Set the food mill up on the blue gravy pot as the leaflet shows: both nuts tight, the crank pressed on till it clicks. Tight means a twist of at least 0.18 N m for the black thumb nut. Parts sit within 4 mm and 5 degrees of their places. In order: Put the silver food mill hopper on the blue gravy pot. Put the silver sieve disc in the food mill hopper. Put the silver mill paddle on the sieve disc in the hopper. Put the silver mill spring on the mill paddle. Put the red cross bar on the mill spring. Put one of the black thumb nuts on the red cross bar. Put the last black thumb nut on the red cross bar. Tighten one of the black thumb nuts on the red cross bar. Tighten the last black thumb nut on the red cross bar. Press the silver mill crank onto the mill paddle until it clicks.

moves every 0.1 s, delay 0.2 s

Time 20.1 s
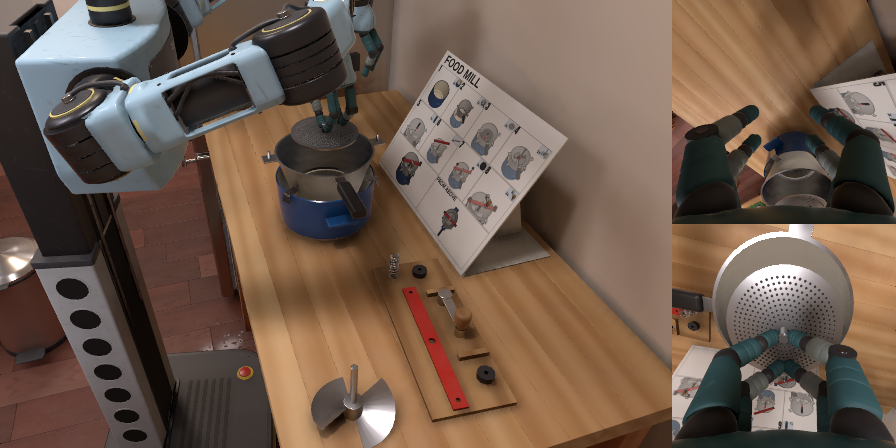C539 R500622478500600499451501587005t518489631i519510630m481505628r481495628e490562402 L511617536500600500592500460052t519534631i519466631m481466631r481534631e446574574

Ri502476486
Ri502476486 L499499498
Ri502476486
Ri502476486
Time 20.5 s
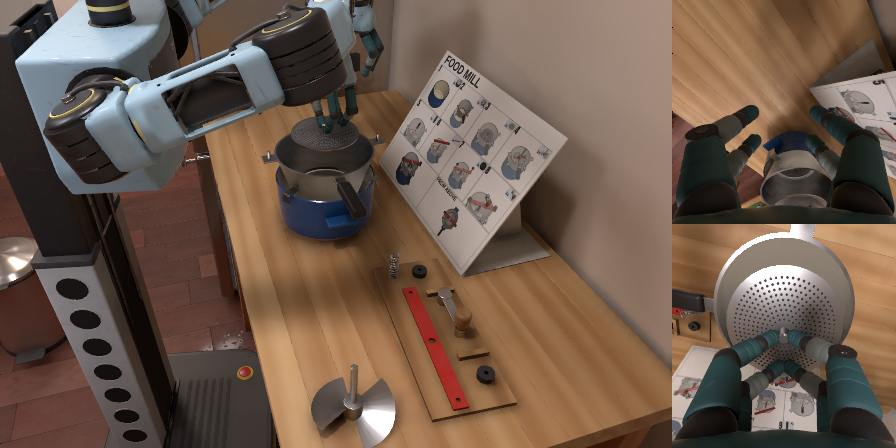C539 R500622478500600499451500587005t518489631i519510630m481505628r481495628e490562402 L511617535500600500592500460052t519534631i519466631m481466631r481534631e446574574

R499500499i501476486
R498511498499500500500i501476486
R498525498498500500500i501476486
R497540498i501476487
R498550498i501476487
R498551499i501476487
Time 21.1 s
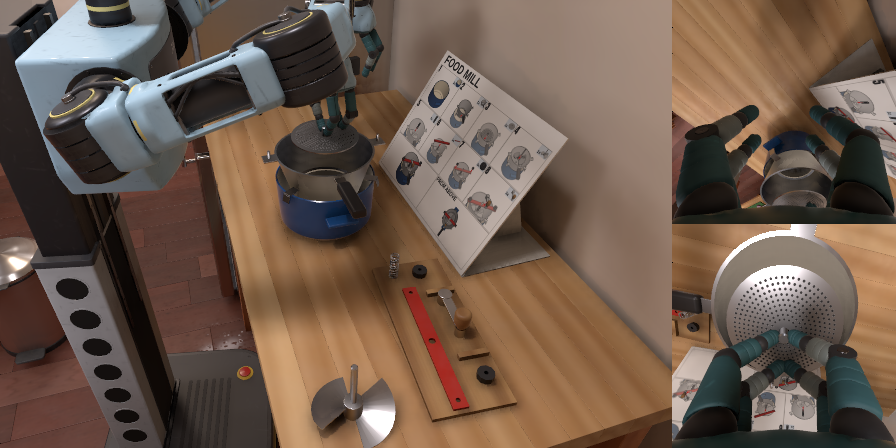C539 R500626477500600498452502587005t518489631i519510630m481505628r481495628e491565403 L511617535500600500592500460052t519534631i519466631m481466631r481534631e446574574

R498548499500500499500i501476487
R498538499i501476487
R498528498i501476487
R499520498i501476487
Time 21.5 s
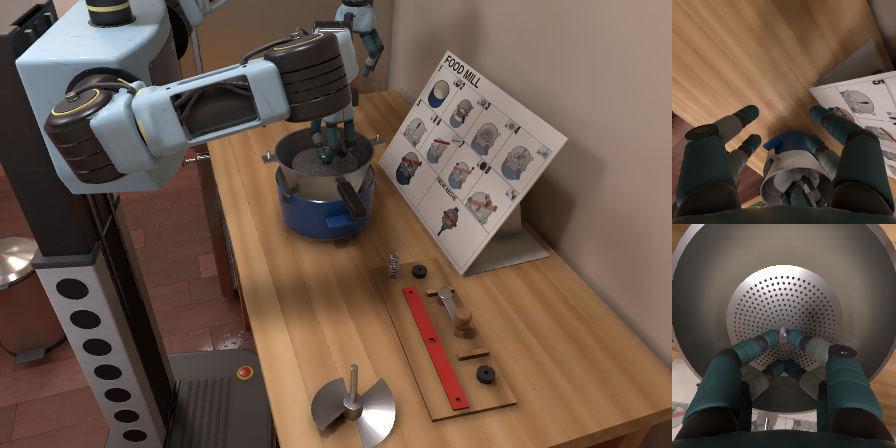C539 R500642477500600497451503587005t518489631i519510630m481505628r481495628e493571404 L512617535500600500592500460052t519534631i519466631m481466631r481534631e446574574

R499516499t500513494i501479489m500485492r500515492
R499511499t500505498i500491496m500494497r500506497
Rt500499500i500501500m500501500r500499500
Rt500497500i500503500m500503500r500497500
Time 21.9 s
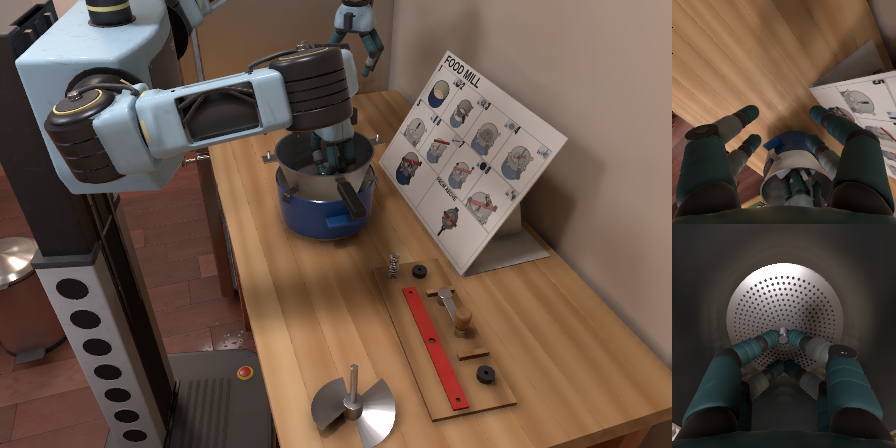C539 R500650477501600497451503587006t518489631i519511630m481505628r481495628e493574405 L511617535500600500592500460052t519534631i519466631m481466631r481534631e446574574

Rt500496500i500504500m500504500r500496500
Rt500491500i500510500m500511501r500489501
Ri500508500m500512502r500488502
Rm500510502r500490502
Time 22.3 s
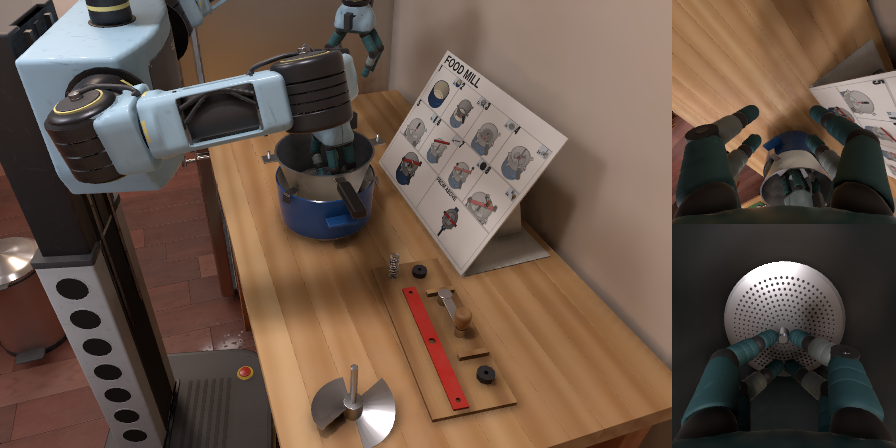C539 R500651477501600497451503587013t518485631i519514630m481509629r481491629e493575405 L511617535500600500592500460052t519534631i519466631m481466631r481534631e446574574

Ri500503500m500506501r500494501
Rm500504501r500496501
hold
hold
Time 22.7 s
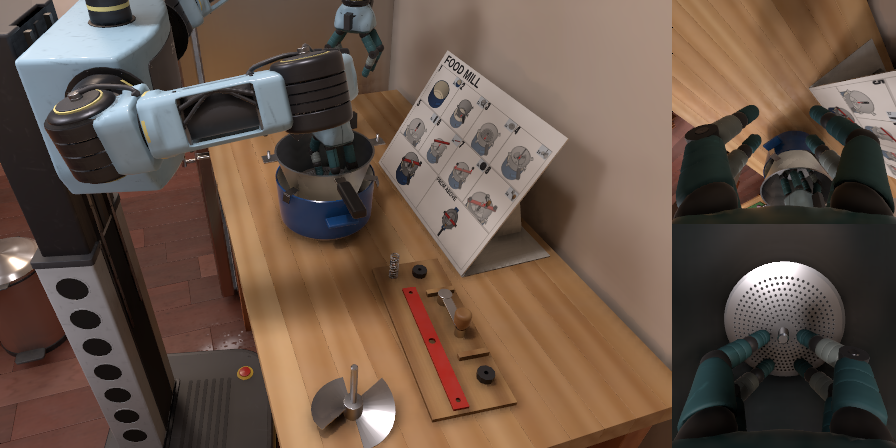C539 R500651477501600497451503587028t518478631i519522631m481520631r481480631e493575405 L512617535500600500592500460052t519534631i519466631m481466631r481534631e446574574

R499480499
R499459498
R499438494
R499429487500498500500m500501500r500499500
R499435471500487500500
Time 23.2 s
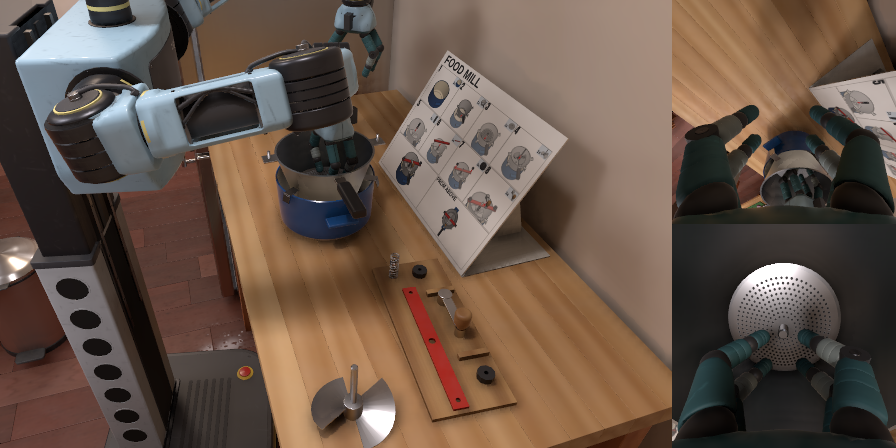C539 R500644477501600498452502587028t518478631i519522631m481522631r481478631e492570403 L512617535500600500592500460052t519534631i519466631m481466631r481534631e446574574

R500450455500474500500t500499500i500501501m500501500r500499500
R501472437500462501500m500501500r500499500
R501490424500456501500i500501500m500501500r500499500
R501503417499453501500i500501500m500501500r500499500e484511422
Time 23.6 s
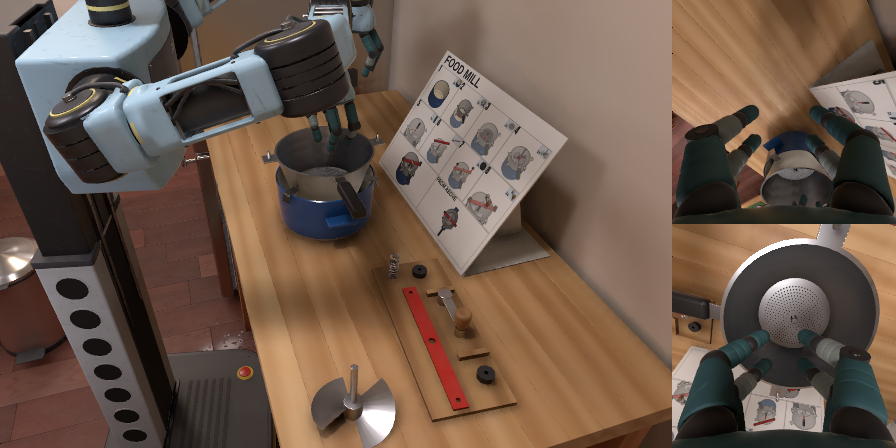C539 R500624468502600499438502579029t518477631i519523631m481522631r481478631e490563390 L511617536500600500592500460052t519534631i519466631m481466631r481534631e446574574

R501509414499452501500t500499500i500501500m500501500r500499500e476515421
R500511414499451501500m500501500r500499500
R500512414499451501500t500499500i500502500m500502500r500498500
R500513414499451500500i500501500m500501500
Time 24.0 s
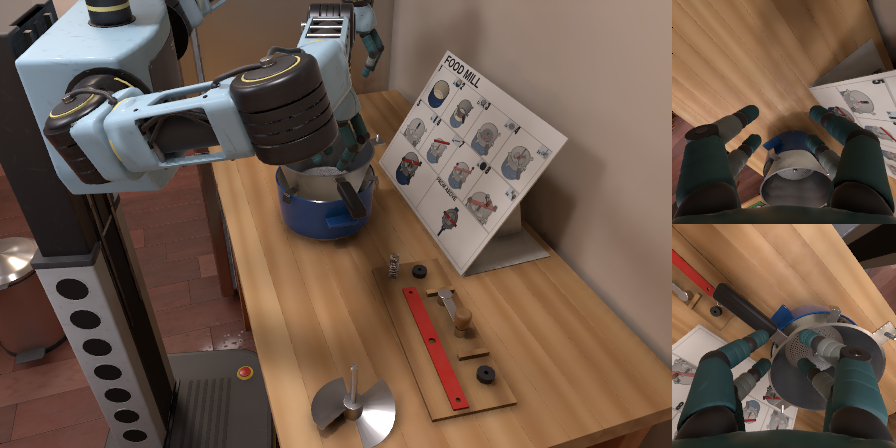C539 R501624443502600500408502538031t518476631i519523631m481523631r481477631e484567364 L512617535500600500592500460052t519534631i519466631m481466631r481534631e446574574

R500514413499452500500t500499500i500502500m500501500
R500514413498452500500i500501500m500501500
R500514414498452501500t500499500i500501500r500499500
R500514414498452501500t500499500m500501500
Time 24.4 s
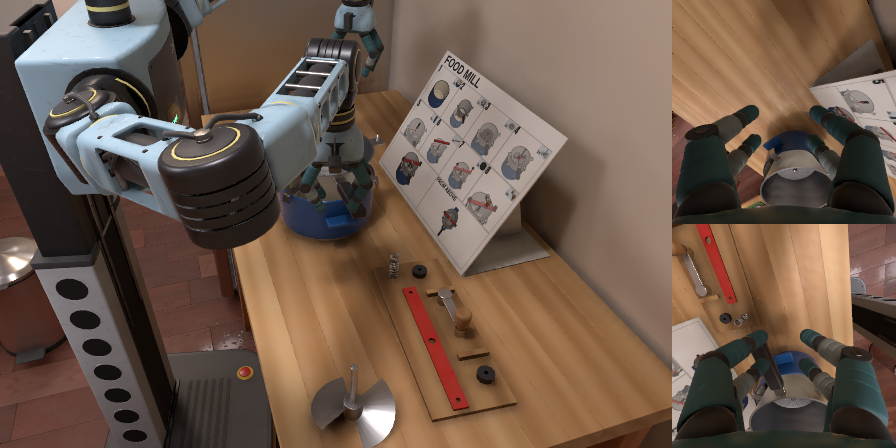C539 R502628416502600502401502486033t518475631i519525631m481525631r481475631e467576342 L512617535500600500592500460052t519534631i519466631m481466631r481534631e446574574

R500515415498451501500t500498500i500501500m500501500r500499500
R500515414498451500500m500501500
R500515416498451500500i500502500m500502500r500499500
R499514425499454500500i500501500m500501500
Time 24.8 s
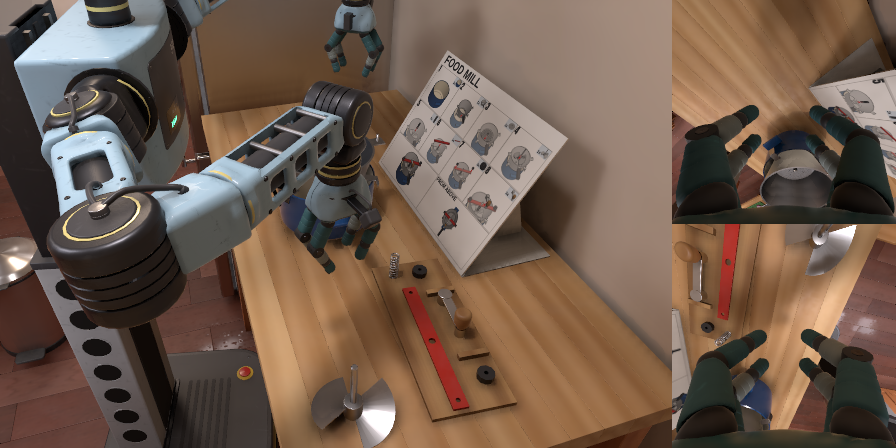C539 R502633389500600502422501437036t518474631i519526631m481526631r481474631e448583331 L511617535500600500592500460052t519534631i519466631m481466631r481534631e446574574

R499514437499459500500
R499515452499471500500
R499515466
R499512480
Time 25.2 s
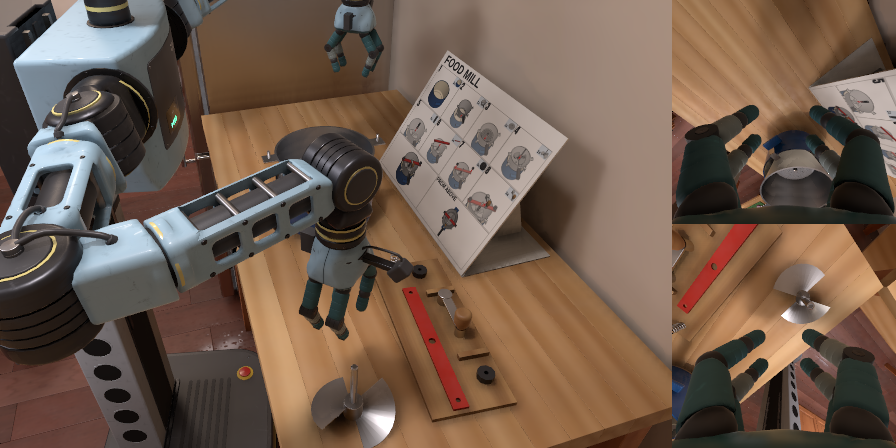C539 R503637366500600502461501408037t518473631i519527631m481527631r481473631e435586328 L511616535500600500592500460052t519534631i519466631m481466631r481534631e446574574

hold
hold
hold
hold
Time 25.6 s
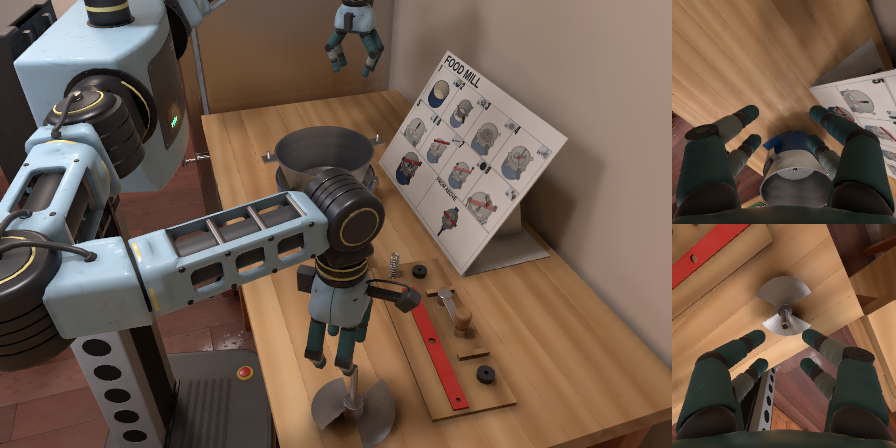C539 R503641359499600501470501405037t518473631i519527631m481527631r481473631e433587328 L512617535500600500592500460052t519534631i519466631m481466631r481534631e446574574

hold
hold
R499499501
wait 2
R499512501501500506500t500501500i500499500m500499500
R500525501503500511500
R500537501503500511500
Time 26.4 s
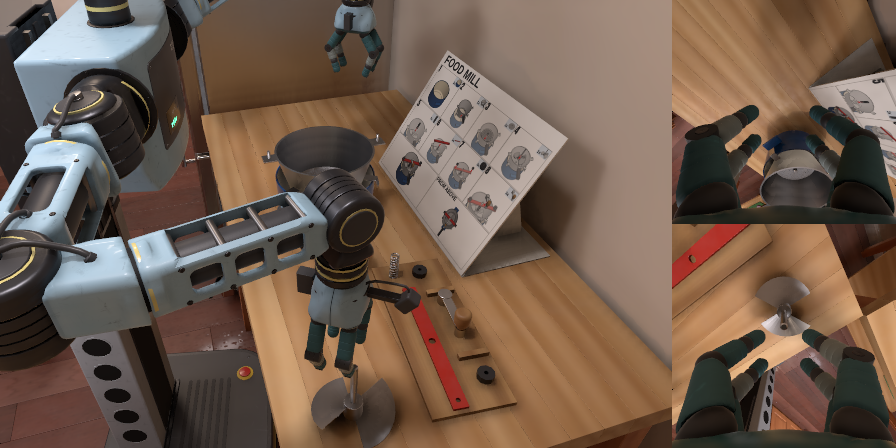C539 R503642359499600501470500405037t518473631i519527631m481527631r481473631e433587328 L511616535500600500592500460052t519534631i519466631m481466631r481534631e446574574

R500542500
R499543500
R498542500r500501500
R498538500
